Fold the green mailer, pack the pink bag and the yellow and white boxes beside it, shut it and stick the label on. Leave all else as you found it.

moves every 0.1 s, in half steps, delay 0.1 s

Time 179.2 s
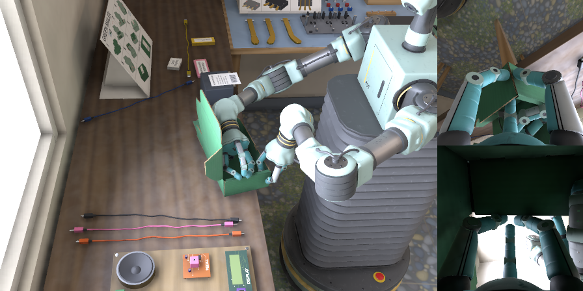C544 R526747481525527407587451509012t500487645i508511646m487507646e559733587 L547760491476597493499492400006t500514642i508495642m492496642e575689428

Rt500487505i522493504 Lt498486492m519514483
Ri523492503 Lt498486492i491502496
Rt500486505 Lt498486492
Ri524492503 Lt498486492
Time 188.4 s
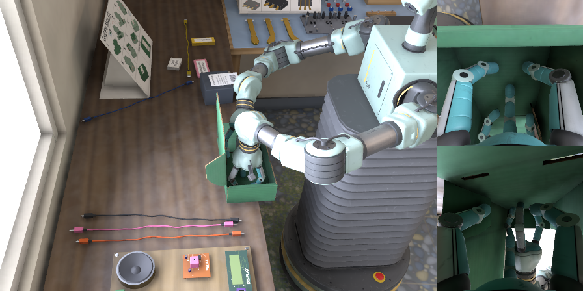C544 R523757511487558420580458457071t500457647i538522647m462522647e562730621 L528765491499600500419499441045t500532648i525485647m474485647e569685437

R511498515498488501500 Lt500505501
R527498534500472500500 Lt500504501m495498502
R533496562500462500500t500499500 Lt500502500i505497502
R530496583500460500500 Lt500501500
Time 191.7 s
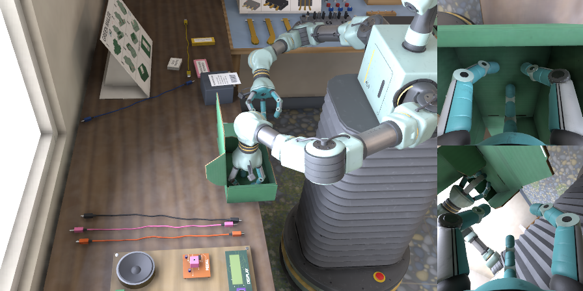C544 R548753554507542410591536523072t500456647i538522647m462522647e590729658 L529765491500600500419501441042t500528647i526486647m475486647e569686437

R483500411 Lt500499500
R458500434 Li497498501
R438502452
R430500453 Li497498501m504503500
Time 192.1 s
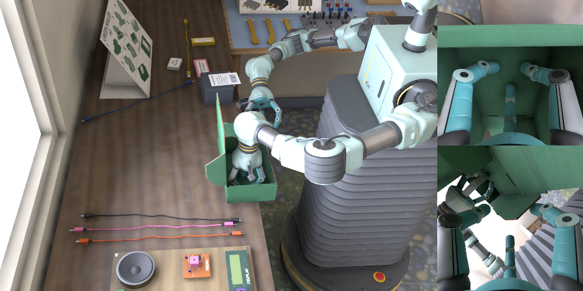C544 R543753541507542410590536524072t500456647i538522647m462522647e581732648 L529765491500600500419501441042t500528647i526486647m474486647e569686437

R439498440
R454496424 Li496498501
R474496415500498500500i500498500
R496496411500494500500 Lm505503500
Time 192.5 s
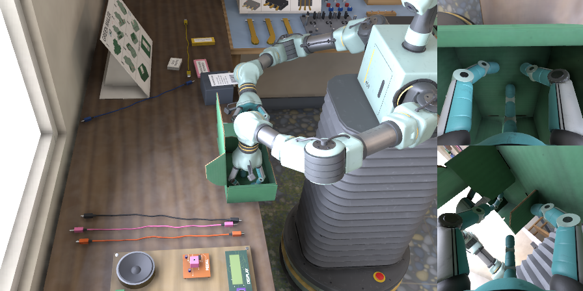C544 R533753531508542410590535524073t500456647i539524647m462522647e572733637 L529765491500600500419501441041t500528647i526486647m475486647e569686437

R518496416501488502500i499497500
R543498427500480500500 Lt500501500i495498501
R552498445500478500500i498498500
R540500468500484500500
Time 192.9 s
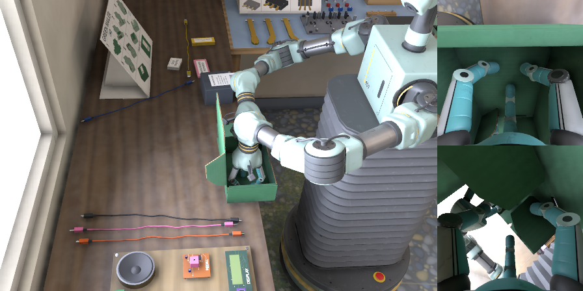C544 R537753518515542411588536532072t500456647i539521647m462522647e567734627 L529765491501600501419501441042t500528647i525486647m474486647e569686437

Ri498500500 Lm506503499
Ri498501500
R491498509500502500500 L504522494i495498500
R460498532500514500500i498502500
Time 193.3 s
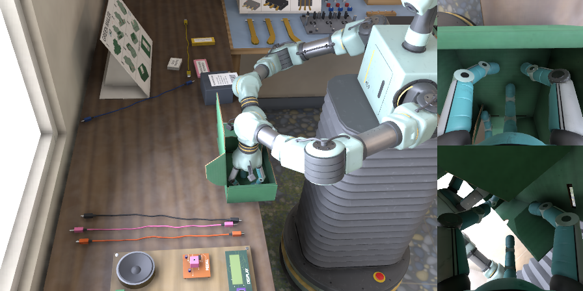C544 R541753515519542411586536536071t500456647i538520647m462522647e567734626 L529765490501600500419501441039t500528646i524486647m477487646e569685437

R438498566500522500500
R444498603499522498500 Li496499501
R476502619494522492500i500501500 Lm501500500
R517508607485530476500i501500500 Lm499499500
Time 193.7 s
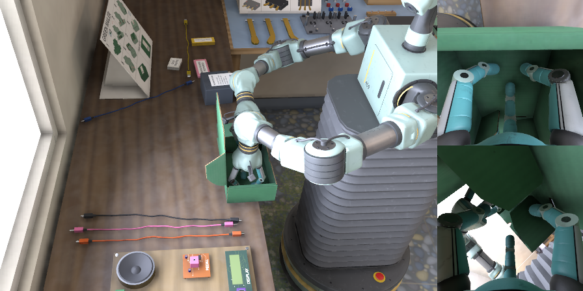C544 R532753527510542410590535527071t500456647i537522647m462522647e572733636 L529765490501600500419500441037t500527646i524485646m479488646e569685437

R552516579475542461500 Lt500501501i497500501m498499501
R576520549469550448500
R587522530467554443500i501500500 Lm497498501
R591524519464554442500 Lm496498501
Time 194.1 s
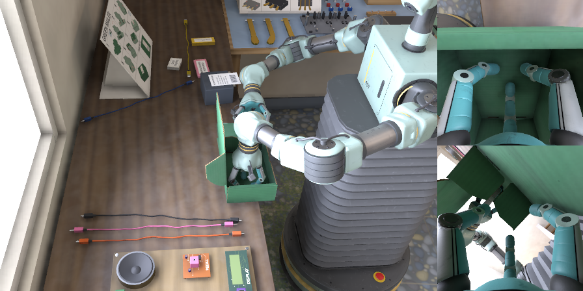C544 R540755540495528404599516500070t500456647i536521646m462522647e592741650 L529765490500600499419500441037t500527646i524485646m479488646e569685437

R589522516464554442500 Lm496497501
R579524514467548449500 Li498501502m495497502
R569526512472542454500e591522524
R554534508476534463500e584532505 Lt500502501m495497502
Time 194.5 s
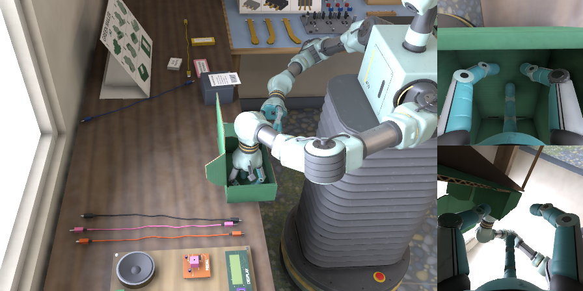C544 R554760543473514405594481470071t500456647i538522647m462522647e611746657 L529765490500600499419500441038t500527646i523485646m478487646e569685437

R532550503484522475500
R513564499490514487500 Li499501502m495496502
R501556497 Lm495496502
R499534498 Lm494496502
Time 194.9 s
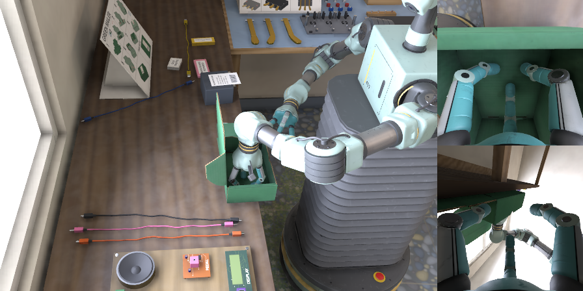C544 R559768544462510408585465461072t500456647i538522647m462522647e624755653 L529765490501600499419500441038t500528647i523485647m477487646e569685437

hold
Li500501501
Lm495496502
Lm495496502
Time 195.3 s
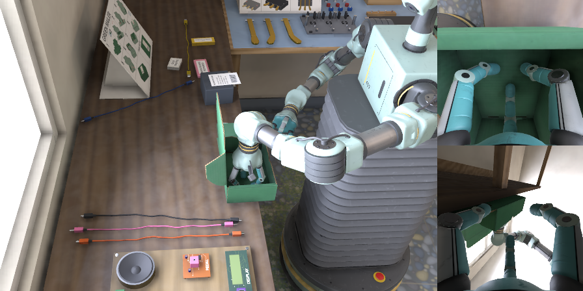C544 R559771544461509408585465461072t500456647i538522647m462522647e626757651 L529765490501600499419500441039t500528647i523485647m476486646e569685437

R493498494 Lt500502501i501501501
R470498488
R449490480502496499500 Li501502501m494496502
R446470483508488498500
R458450491513476499500
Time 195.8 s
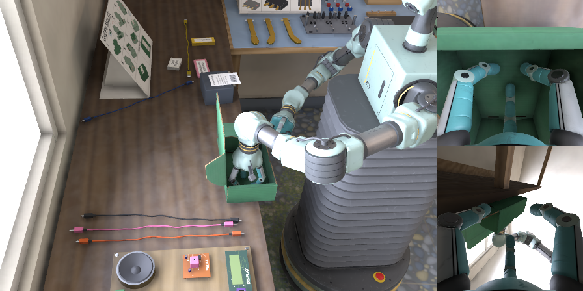C544 R554770542462510408585465461072t500456647i538522647m462522647e618756650 L529765490500600499419500441039t500528647i523485646m476486646e569686437

R471438500519464498500
R484436503517454494500 Li502502502m494496503
R488442503515448491500
R490446502512442488500 Li502503502m494495503
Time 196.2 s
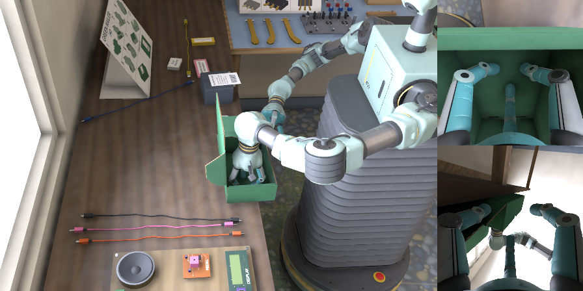C544 R549762542483519403591466477072t500456647i538522647m462522647e601745653 L529765490500600499420500441039t500528647i523485646m476487646e569685437

R489450501511440486500 Li503503502
R488454497509438487500
R487458491508438489500
R484462485508438489500
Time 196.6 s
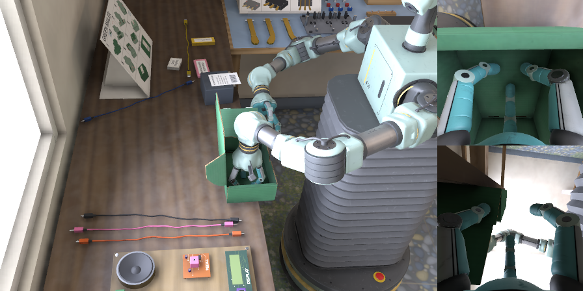C544 R548755542517526405591459505072t500455647i538522647m462522647e585738647 L529765490500600499420500440039t500528647i523486647m476487646e569685437

R482466480508438489500 Lm493494503
R476468476507440490500 Li504503502
R461474469506450493500
R447480467505466496500t500501500
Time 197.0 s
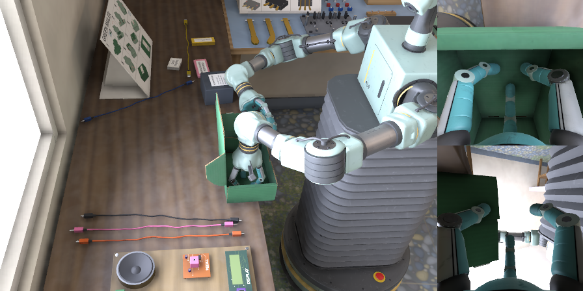C544 R546750540550528418581452533072t500456647i538522647m462522647e567729632 L529765490500600499420500440039t500528647i523486647m476487646e569685437

R438486471504486503500 Lt500503501
R441492477507504510500
R459494479510520522500t500495501 Li505503502
R477494480515532528500t500494501m500500499 Lt500502501m492493503
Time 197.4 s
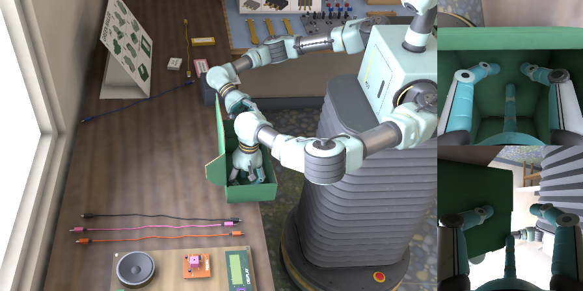C544 R536748537556532423579452537068t500461646i538522647m462522647e560723624 L529765490500600499420500440040t500528647i524486647m476487646e569685437

R491492480518538534500t500492501
R494492478519540535500t500493501 Li505503501
R494492478517540536500t500494501 Lt500501500
R495494480518540534500m498499500
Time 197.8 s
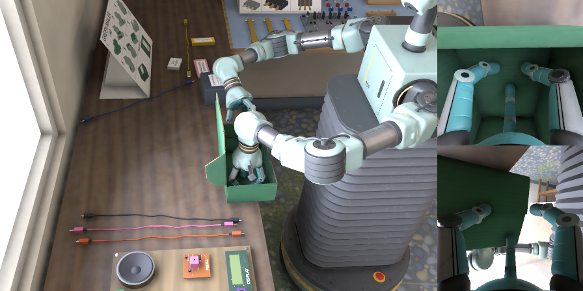C544 R533747534531550419593466514072t500455647i538522647m463523646e564722633 L529765490500600500420500441041t500529647i524486647m475485647e569685436

R497498479524538528500t500499500m497498501
R498502477531536523500t500503500
R500506471540532514500 Lt500500501
R501510469545530507500 Lm494496502
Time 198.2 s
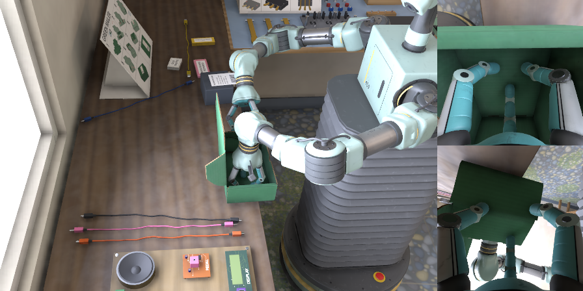C544 R532748531504564424598481490073t500454647i538522647m462523646e563717636 L529765491500600500420500441042t500529647i525486646m475485647e569686436

R501512469548530504500 Lt500499500
R503512472546528503500m499498501 L506522495499500498500
R501510479532518503500t500501499 Li503501502m495497503
Lm495498503
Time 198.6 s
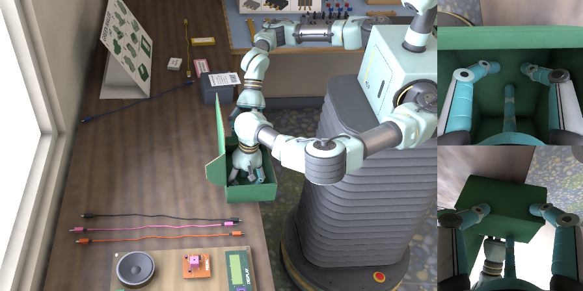C544 R531750528491582443595489470074t500455647i540521646m461522647e556708627 L528765490500600500419500441042t500528647i526488646m475484647e569686436

Li502499502
Ri496502500
L505522496i501498502m496498502
Rt500502500m502500499 Li501497502m496499502
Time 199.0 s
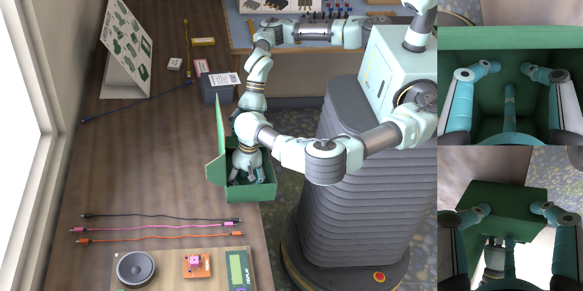C544 R531750528489584447594491467074t500456646i541521646m460521647e555707626 L529765490500600501419500441042t500529647i526489646m475484647e569686436

R507514490513502499500t500505500i494500500m505498499 Lt500499500
R511530486531506501500 Li501496502
R513540485542506500500m505499500 Li500496502
R515544484543506502500t500505500i494500500m505499500 Li500495502m497500502
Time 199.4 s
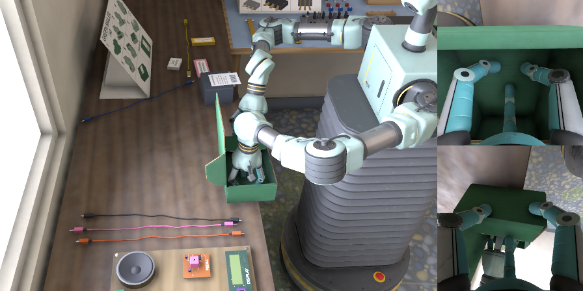C544 R532753527487590459593497464069t500458646i539519646m462520647e552703620 L528765490500600500419500441042t500528647i526489647m475484647e569686436

R515542489538504500500i495500500m501501500
R514538493533504500500i495500500m500502500 Li499494502m497501502
R514534496530504499500i495500500
R514528498529504500500t500505500i495500500 Lm497502502
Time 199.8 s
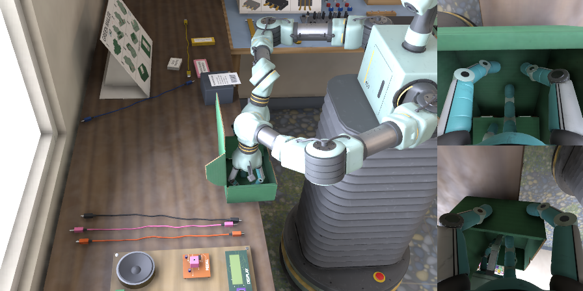C544 R533759527485596478592505461066t500459647i535517646m462521646e549699610 L528765490500600501419501441041t500528647i526488647m475484647e569686436

R513520500526504503500t500501500i495500500m501501500 Li499493502m498502502
R514514502523504507500t500499500i495500500 Li499493501
R514506507519504509500t500499500i495500500m501501500 Li498492501m498503501
R512502507516504510500i495500500m501501500
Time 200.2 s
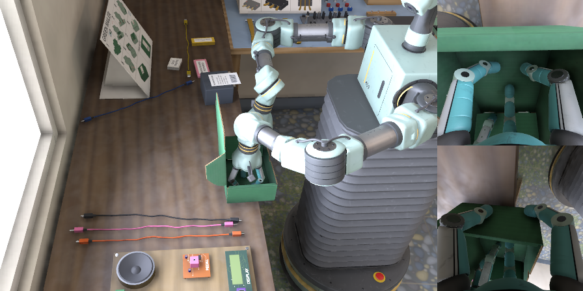C544 R534761528481598491591514460064t500459647i531515646m461521646e548695603 L528765490500600501419501441041t500528647i525487647m474484647e569686436

R511498510512504512500i495500500 Lm499504501
R511494508509504514500i496500501m501502500
R512494507504504514500i496499500 Lm499505501
R510494507501502513500i496499500m501501500 Lm500505501
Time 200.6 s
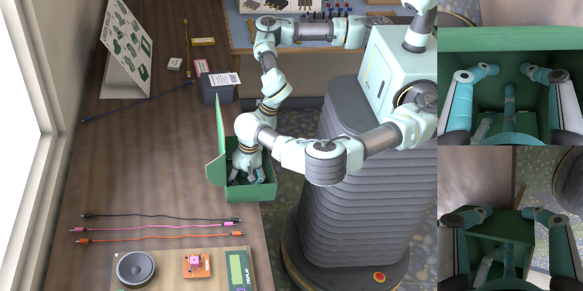C544 R536761529473596497588523459063t500459647i526514647m458522646e547693600 L528765490500600501419501441041t500528647i522483646m475484647e569686436

R507494506501500511500i495498500m501501500 Li502497502
R504496505501500511500m501501500 Lm500505501
R504496503i496498500m501501500
Ri495498500m501501500 Li503499502m500506501
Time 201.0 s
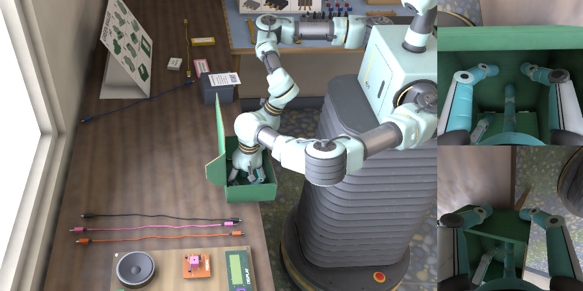C544 R537760530467594497586528458061t500459647i522512647m456524647e547692600 L529765490500600501419501441041t500528647i522483646m475485647e569686436

R501500502496500500500i495498500m501501500 Lt500499499i503500502m500506500
R499500503488500499500i495497500m501501500 Li504500502
R500500504479500497500i494497499m501501500 Li504501502m501506500
R500500504474500497500i494497499m501501500 Li505500502
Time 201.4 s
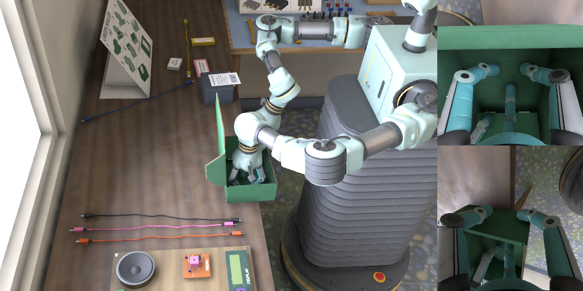C544 R537760530468594492586526457060t500459647i519510647m454525647e548693604 L529765491501600501419501441039t500527646i522484646m475486647e569686436

R500500504471500496500i493497499m501501500 Lt500501500i505500502
R499500503472500497500m501501500 Lt500501501i505500502
R499500503477500498500i493498499m501501500 Li505501502m500504500
Ri493498499m501500500
